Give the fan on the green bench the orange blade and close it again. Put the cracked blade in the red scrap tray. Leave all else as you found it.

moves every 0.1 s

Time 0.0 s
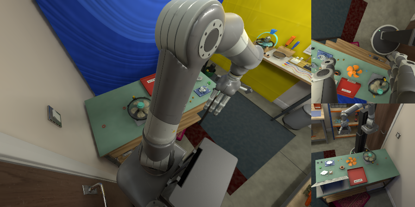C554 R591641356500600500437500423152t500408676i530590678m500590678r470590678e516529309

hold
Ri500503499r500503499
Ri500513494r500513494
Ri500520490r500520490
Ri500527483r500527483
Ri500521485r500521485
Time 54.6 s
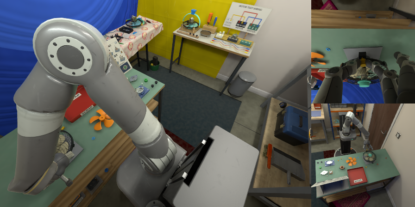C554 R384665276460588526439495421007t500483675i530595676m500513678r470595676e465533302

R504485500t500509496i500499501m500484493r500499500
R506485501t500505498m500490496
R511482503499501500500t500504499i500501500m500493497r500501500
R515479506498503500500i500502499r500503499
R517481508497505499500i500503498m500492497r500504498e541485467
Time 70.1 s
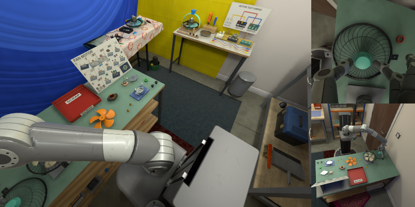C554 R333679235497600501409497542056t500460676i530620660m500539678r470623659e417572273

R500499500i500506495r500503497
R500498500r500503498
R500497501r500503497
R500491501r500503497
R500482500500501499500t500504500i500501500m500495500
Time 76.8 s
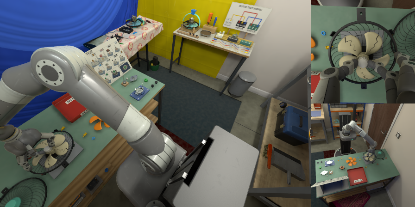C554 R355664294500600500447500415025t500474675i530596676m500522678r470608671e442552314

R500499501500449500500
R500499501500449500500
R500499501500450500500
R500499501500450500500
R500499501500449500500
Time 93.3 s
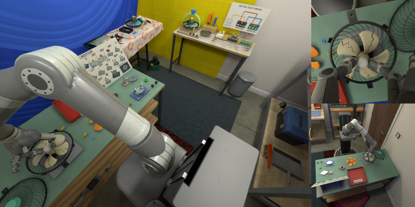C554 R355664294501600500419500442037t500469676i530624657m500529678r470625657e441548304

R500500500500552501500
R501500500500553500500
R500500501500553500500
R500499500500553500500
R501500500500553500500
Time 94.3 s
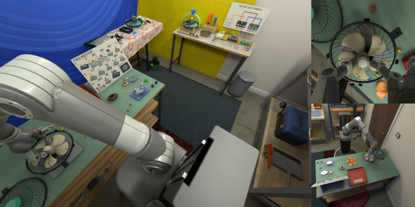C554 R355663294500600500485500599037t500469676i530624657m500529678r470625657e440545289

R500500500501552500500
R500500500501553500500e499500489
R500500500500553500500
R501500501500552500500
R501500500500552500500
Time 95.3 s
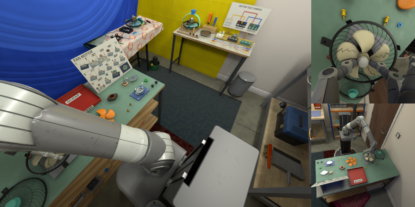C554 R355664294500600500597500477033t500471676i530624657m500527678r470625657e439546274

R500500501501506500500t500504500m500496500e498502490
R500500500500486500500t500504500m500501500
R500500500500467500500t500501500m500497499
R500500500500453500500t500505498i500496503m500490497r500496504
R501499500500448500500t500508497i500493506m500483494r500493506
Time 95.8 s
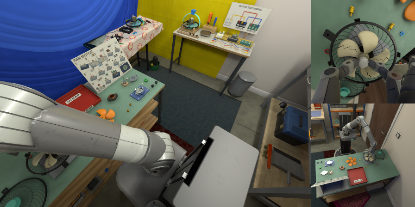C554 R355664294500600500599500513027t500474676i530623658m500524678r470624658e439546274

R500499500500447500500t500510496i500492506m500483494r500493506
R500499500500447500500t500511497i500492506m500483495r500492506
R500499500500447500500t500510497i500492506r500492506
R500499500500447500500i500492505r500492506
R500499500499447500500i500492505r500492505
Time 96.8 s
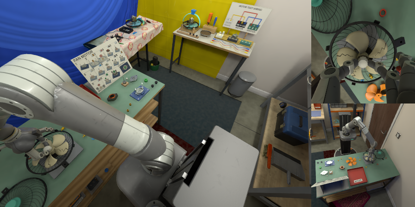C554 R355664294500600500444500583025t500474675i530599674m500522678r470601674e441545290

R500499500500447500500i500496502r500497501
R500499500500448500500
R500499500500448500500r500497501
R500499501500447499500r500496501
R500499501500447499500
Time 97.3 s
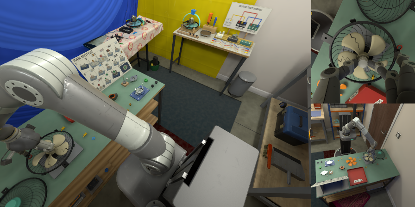C554 R355664294500600500400500496025t500474675i530595676m500522678r470596675e441546298

R500499501500447500500
R500499501499447500500
R500499501500447500500
R500499501500447500500
R500499501500447500500
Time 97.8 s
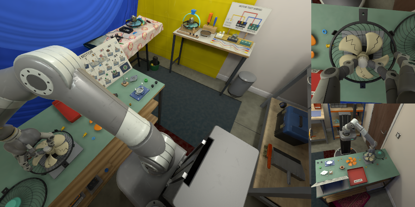C554 R355663294500600500451500413025t500474675i530595676m500522678r470594676e442548305

R500500501500448500500
R500499501500448500500
R500499501500449500500
R500500501500450500500
R500499501500450500500e500509517
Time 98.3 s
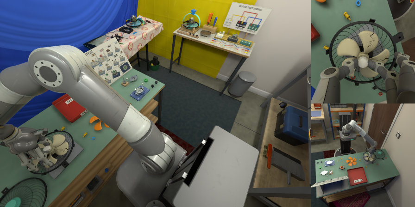C554 R355664294500600500546500411025t500475675i530595676m500523678r470594676e442551312

R499499500500458500500
R499499500500471500500e499506511
R500498500500484500500
R500496500
hold
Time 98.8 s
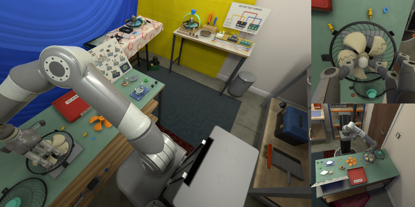C554 R355663294500600500582499443025t500475675i530595676m500523678r470594676e442553318

hold
hold
R500499500500500500500t500510497m500482494
hold
R499496500t500507498m500487496r500501500
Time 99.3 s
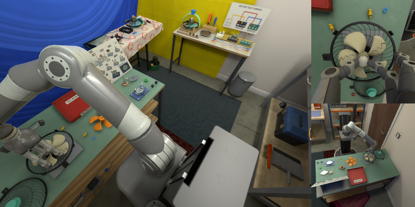C554 R355662294500600500582500442022t500477675i530595676m500522678r470594676e442553318

R498490499t500503499i500504498m500493498r500505498
R492486497500503500500t500501500i500509495m500495499r500510496
R485486494500507500500t500500501i500512494m500497499r500512494
R483490497500512500500t500502500i500510495m500497499r500509495
R484496505501516500500t500498501i500520487m500505502r500521485
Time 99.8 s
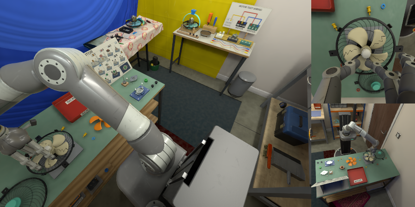C554 R350656293500600500575500434011t500480675i530606670m500514676r470606670e440553315

R487500512500518500500i500517487r500516489
R488502515500518500500i500513489r500513490
R493501510500511500500i500506495
Rt500499501
hold
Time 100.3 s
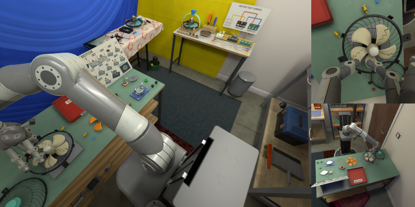C554 R345656297501600500558499418019t500478675i530625656m500520678r470624658e437556314

R501500500500501500500t500493500m500507500r500501499
R503500499500504500500t500488500m500512500
R507500498500508500500
R512499497500512500500
R514499496500515500500
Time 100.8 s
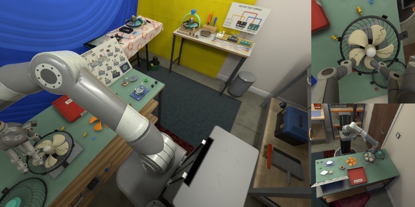C554 R348656297501600500548499412041t500467676i530625657m500531678r470623658e439554314

R515500495500517500500
R515501495500518500500
R513502496500519500500
R510504497500519500500
R506508498500518500500
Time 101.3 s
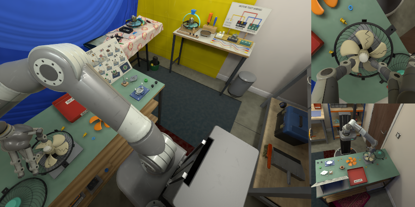C554 R355657294500600500514500401043t500466676i530625657m500532678r470623658e444548311

R502511499500517500500
R500513500500516500500
R500512500500514500500
R501508500500511500500
R501505500500507500500
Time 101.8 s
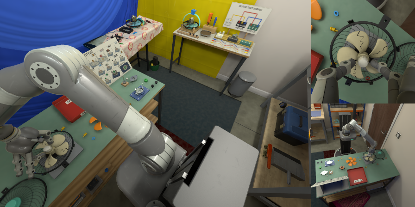C554 R355663294500600500486500401043t500466676i530625657m500532678r470623658e442549309

R500503500500503500500
hold
hold
hold
R500499501500509500500t500501500m500499500
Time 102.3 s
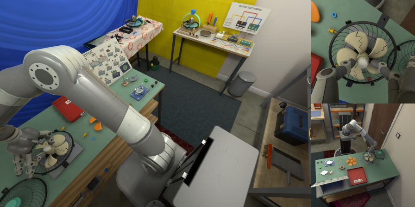C554 R355664294500600500481500402043t500466676i530625657m500532678r470623658e442549309

R500499501500520500500t500504499i500499501m500494499r500500499
R500500500500534500500t500502500i500500499m500498500r500501499
R500500499500546500500t500504499i500499501m500494499r500501499
R500499500500550500500t500501500i500501498m500501500r500505496
R501499500500551500500i500504497m500501501
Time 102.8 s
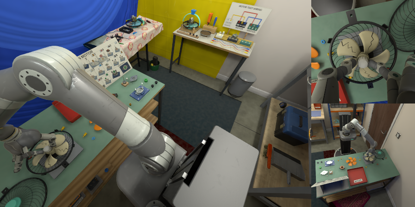C554 R355664294500600500418500443035t500469675i530622659m500528677r470623658e441548304

R501500500500552500500t500499501r500503497
R500500500500551500500i500503497
R500500500500552500500i500501499
R500500500500553500500
R501500500500553500500
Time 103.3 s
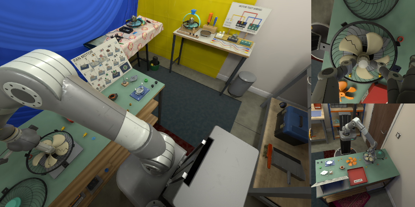C554 R355664294500600500408500539038t500468676i530625656m500529678r470625657e441546296

R500500500500554500500e500498489
R500499500500554500500
R500499500501553500500
R500500499501553500500
R500500500500554500500
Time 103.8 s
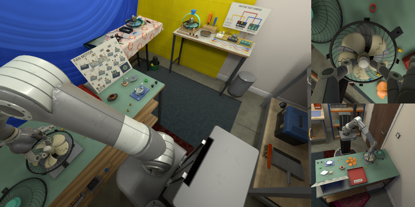C554 R355664294500600500487500599038t500468676i530625656m500529678r470625657e440545289

R500500501500554500500
R500500500500553500500
R501500499500553500500
R501500500501554500500
R500500501501554500500
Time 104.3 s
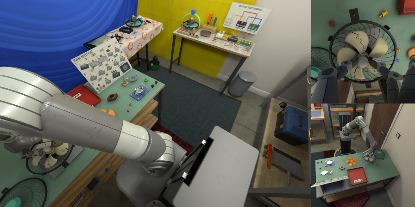C554 R356664294500600500578500562038t500468676i530625657m500529678r470625657e440545280

R500500500500553500500
R500500500500554500500
R500500500500554500500t500502500m500497500e498502487
R500500500501543500500t500506500m500494500
R500500501501529500500
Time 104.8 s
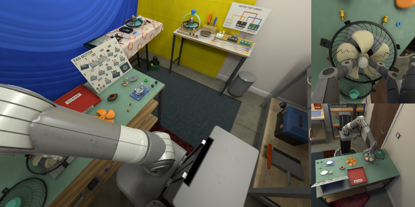C554 R355664294500600500597500475032t500471676i530625657m500526678r470625657e439546273

R500500500500510500500t500506500m500494500e499503489
R501500500500491500500t500502499m500497499
R501500500500471500500t500505498i500497503m500490497r500497503
R500500501500455500500t500510496i500493506m500484494r500493506
R500500501500448500500t500512496i500493506m500482493r500493506
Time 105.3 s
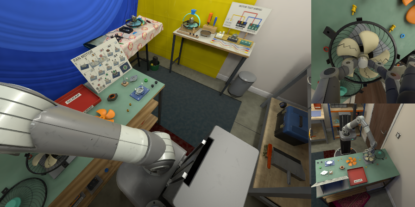C554 R355664294500600500598500519025t500474675i530621660m500522678r470621660e439546273

R500499500500447500500i500492506m500484494r500492506
R500499500500447500500t500512496i500492506m500483494r500492506
R500499500500447500500i500492506r500492506
R500499500500447500500i500492505r500492505
R500499499499447500500i500492505r500492505
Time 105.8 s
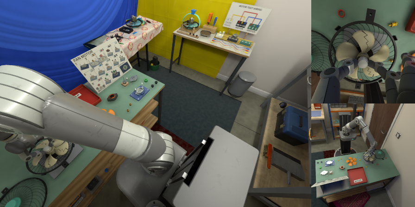C554 R355664294500600501535499594025t500474675i530609669m500522678r470609669e440545282

R500499499499447500500t500511497i500492505r500492505
R500499499500447500500i500492505r500492505
R501499500500448500500i500493504r500493504
R501499500500448500500
R501499500499447500500
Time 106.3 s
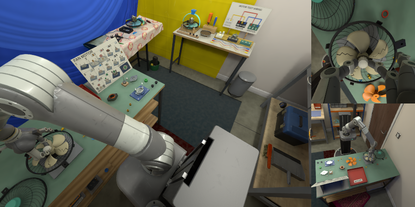C554 R355664294500600501439499579025t500475676i530599675m500523678r470599675e441545289

R501499500499447500500
R500499500500447500500i500498500r500498501
R501499500500447500500
R501499500500448499500i500498501
R501499500500447499500i500498501
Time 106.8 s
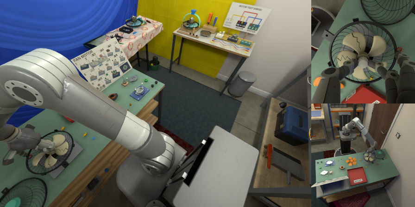C554 R355664294500600500401500490025t500475676i530597675m500523678r470597676e441546297

R501499500500447500500
R501499500500447500500
R501499500500447500500
R501499500500448500500
R501499500500448500500
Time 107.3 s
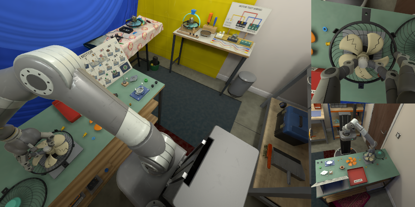C554 R355664294500600500456500410025t500475676i530595676m500523678r470597676e442547304

R501499500500447500500
R501499500500448500500
R501499500500449499500
R501499500501449500500
R501500500500449500500e500507516
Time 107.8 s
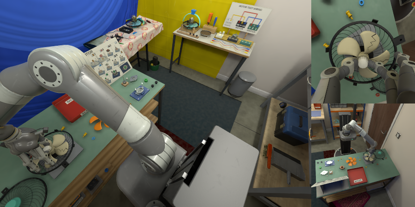C554 R356664294500600500552500414025t500474676i530595676m500522678r470597676e442550312

R501499500500457500500e500509519
R500499501500469500500
R500498500500481500500
R500497500
R500496500500499500500
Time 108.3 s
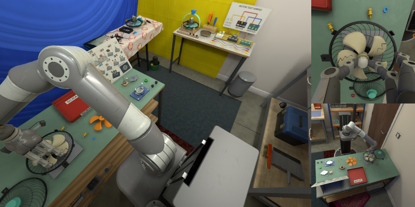C554 R356664294500600500582500443025t500474676i530595676m500522678r470597676e442553317

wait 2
R500498500t500509497m500487495
R500500500t500503499m500496499
Rt500499500m500501500
R501500500500501500500t500498500m500502500
R501500500500509500500t500496500m500503500
R501500501500519500500t500496500m500504500
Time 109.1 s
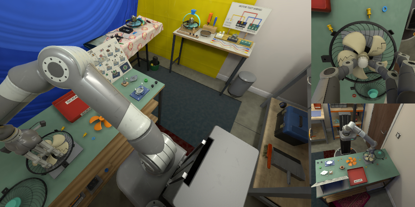C554 R355664294500600500578500438030t500472676i530595676m500525678r470597676e442553317

R500500500500533500500t500495500i500514492m500504500r500513492
R500500500500545500500t500498500i500520489m500503500r500516490
R500500500500550500500t500499500i500520488r500516490
R501500500500550500500i500515489r500515489
R500500500500551500500i500510492r500512491
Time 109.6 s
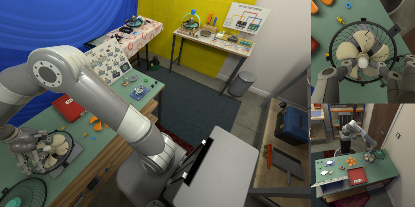C554 R355664294500600500508500400038t500468676i530617663m500529678r470616664e442550311

R500500500500552500500i500507494
R500500500500552500500r500504496
R501499500500553500500i500502498
R501499500500553500500r500501499
R500500501500553500500i500501499
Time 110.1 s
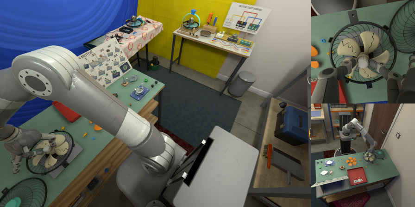C554 R355664294500600500420500440038t500468676i530624657m500529678r470624657e442547303

R500500501500553500500
R500500500500552500500
R501500500500552500500
R500500500500553500500e500498490
R500499500500553500500
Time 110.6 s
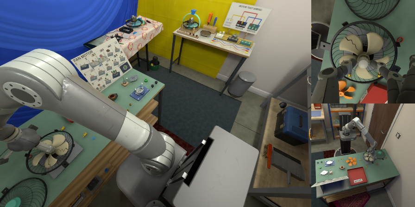C554 R355664294500600500407500537038t500468676i530625657m500529678r470625657e441546296

R500499500500552500500
R500500499500552500500
R500500500500553500500
R500500500500553500500
R500500500500552500500
